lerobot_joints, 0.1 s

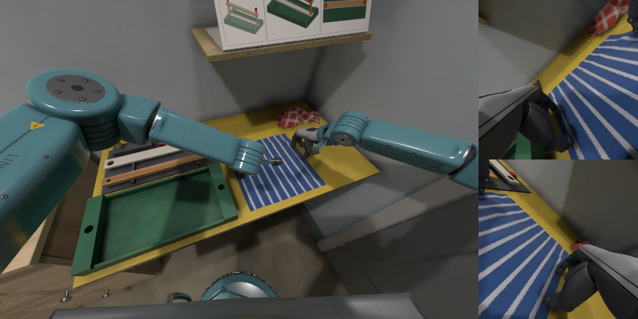R joints 79 56 -83 102 52 -50 39, 577 -246 15, 0 0 -100, 95 30 0, 27, tips 15 18 124, 15 76 125, 7 44 74. L joints 105 2 -116 98 55 -83 124, 503 -10 15, 0 0 -100, -95 -30 0, 28, tips 15 -17 124, 15 -76 126, 6 -44 75. Torso joints 215. Base. Head -2 52. Camera 183 -3 481, 62 -2 -79, -4 -100 0
{"right_j1.pos": 79.5, "right_j2.pos": 55.6, "right_j3.pos": -83.0, "right_j4.pos": 102.4, "right_j5.pos": 52.3, "right_j6.pos": -50.3, "right_j7.pos": 39.3, "right_grip.pos": 28, "right_thumb_x.pos": 14.9, "right_thumb_y.pos": 17.6, "right_thumb_z.pos": 124.1, "right_index_x.pos": 14.7, "right_index_y.pos": 76.2, "right_index_z.pos": 124.9, "right_middle_x.pos": 6.6, "right_middle_y.pos": 43.6, "right_middle_z.pos": 74.0, "left_j1.pos": 104.6, "left_j2.pos": 2.0, "left_j3.pos": -115.7, "left_j4.pos": 98.5, "left_j5.pos": 55.0, "left_j6.pos": -82.7, "left_j7.pos": 123.9, "left_grip.pos": 29, "left_thumb_x.pos": 15.2, "left_thumb_y.pos": -17.1, "left_thumb_z.pos": 123.9, "left_index_x.pos": 15.4, "left_index_y.pos": -75.9, "left_index_z.pos": 125.5, "left_middle_x.pos": 6.2, "left_middle_y.pos": -43.5, "left_middle_z.pos": 74.6, "t1.pos": 214.7, "forward.pos": 0.0, "left.pos": 0.0, "turn_left.pos": 0.0, "pan.pos": -2.0, "tilt.pos": 52.0}

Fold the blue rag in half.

{"right_j1.pos": 79.1, "right_j2.pos": 55.4, "right_j3.pos": -83.2, "right_j4.pos": 101.9, "right_j5.pos": 52.1, "right_j6.pos": -49.9, "right_j7.pos": 39.2, "right_grip.pos": 29, "right_thumb_x.pos": 14.7, "right_thumb_y.pos": 17.2, "right_thumb_z.pos": 124.3, "right_index_x.pos": 14.7, "right_index_y.pos": 76.3, "right_index_z.pos": 124.9, "right_middle_x.pos": 6.6, "right_middle_y.pos": 43.6, "right_middle_z.pos": 74.1, "left_j1.pos": 104.1, "left_j2.pos": 1.9, "left_j3.pos": -116.0, "left_j4.pos": 98.0, "left_j5.pos": 54.7, "left_j6.pos": -82.3, "left_j7.pos": 123.9, "left_grip.pos": 29, "left_thumb_x.pos": 15.1, "left_thumb_y.pos": -17.3, "left_thumb_z.pos": 123.9, "left_index_x.pos": 15.5, "left_index_y.pos": -76.5, "left_index_z.pos": 125.7, "left_middle_x.pos": 6.2, "left_middle_y.pos": -43.6, "left_middle_z.pos": 74.7, "t1.pos": 214.5, "forward.pos": -0.3, "left.pos": 0.2, "turn_left.pos": 0.0, "pan.pos": -2.0, "tilt.pos": 51.9}
